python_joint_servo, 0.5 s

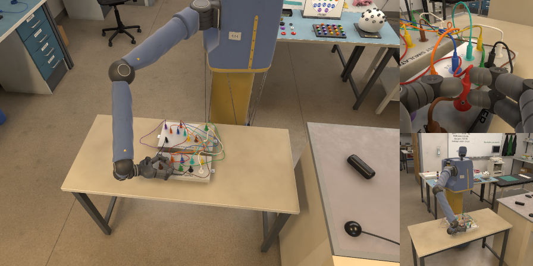R joints 84 43 -129 58 -67 88 72, 724 -391 70, -38 87 -32, 91 40 0, 3, tips 0 -15 158, 15 9 161, -15 12 159. Torso joints 727. Base. Camera 1490 -229 1249, -64 -1 -77, -1 100 0
arm.servo_j([1.462, 0.757, -2.250, 1.019, -1.166, 1.528, 1.258])
arm.gripper.move(0.003)
arm.move_thumb(0.000, -0.015, 0.158)
arm.move_index(0.015, 0.009, 0.161)
arm.move_middle(-0.015, 0.012, 0.159)
torso.move(0.727)
base.move(0.000, 0.000, 0.000)

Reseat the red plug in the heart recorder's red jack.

arm.servo_j([1.488, 0.768, -2.257, 1.041, -1.177, 1.528, 1.262])
arm.gripper.move(0.000)
arm.move_thumb(0.000, 0.002, 0.148)
arm.move_index(0.015, -0.009, 0.151)
arm.move_middle(-0.015, -0.002, 0.152)
